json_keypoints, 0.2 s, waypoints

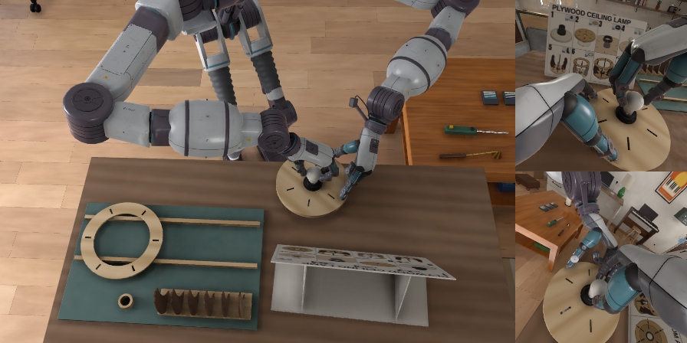R 639 -45 121, 0 -1 -100, 52 85 -1, 34, tips 21 30 153, 34 85 155, 9 84 154. L 652 31 69, -14 -63 -77, -98 21 1, 84, tips 21 14 152, 22 -128 153, 8 -54 93. Base. Camera 1277 -447 1394, -48 17 -86, 40 91 -4
{"right": {"points": [639.0, -44.3, 240.8, 624.8, -68.1, 121.0, 653.0, -21.8, 120.7], "thumb": [21.0, 30.0, 152.9], "index": [33.9, 85.4, 154.7], "middle": [8.6, 83.6, 154.2]}, "left": {"points": [668.9, 105.9, 161.2, 601.1, 41.9, 69.5, 702.8, 19.6, 69.0], "thumb": [20.8, 13.6, 151.7], "index": [21.9, -127.8, 153.4], "middle": [8.1, -53.9, 93.0]}, "base": [0.0, 0.0, 0.000]}

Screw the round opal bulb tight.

{"right": {"points": [637.2, -44.1, 239.9, 623.6, -57.6, 119.9, 652.2, -31.1, 120.0], "thumb": [23.8, 50.5, 147.9], "index": [32.2, 73.2, 151.7], "middle": [8.7, 74.0, 151.1]}, "left": {"points": [669.7, 104.8, 159.7, 601.1, 41.1, 68.3, 703.2, 18.7, 67.0], "thumb": [20.8, 12.7, 151.7], "index": [20.6, -130.4, 152.8], "middle": [8.1, -53.9, 92.9]}, "base": [0.1, 0.1, 0.000]}
